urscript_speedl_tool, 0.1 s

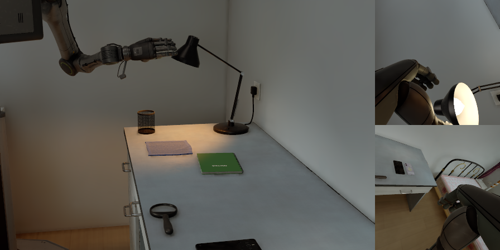R -499 265 1130, 0 100 0, 82 0 -57, 114, tips 18 -13 147, 25 124 148, 5 125 149, -15 125 145, -33 123 122. L -92 281 2180, 75 8 65, -65 29 71, 88, tips 18 -3 148, 25 -109 149, 5 -108 149, -15 -110 145, -33 -108 129. Camera 655, 0 27 96, 100 0 0

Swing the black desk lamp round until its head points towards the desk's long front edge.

speedl(in_tool([0.000, 0.000, 0.000, 0.00, 0.00, 0.00]), a=5) # right
rq_move(0) # right
set_thumb([0.000, 0.000, 0.000]) # right
set_index([0.000, 0.000, 0.000]) # right
set_middle([0.000, 0.000, 0.000]) # right
set_ring([0.000, 0.000, 0.000]) # right
set_little([0.000, 0.000, 0.000]) # right
speedl(in_tool([-0.056, 0.026, 0.052, 0.45, 0.00, 0.35]), a=5) # left
rq_move(60) # left
set_thumb([0.000, 0.000, 0.000]) # left
set_index([0.000, 0.000, 0.000]) # left
set_middle([0.000, 0.000, 0.000]) # left
set_ring([0.000, 0.000, 0.000]) # left
set_little([0.000, 0.000, 0.000]) # left
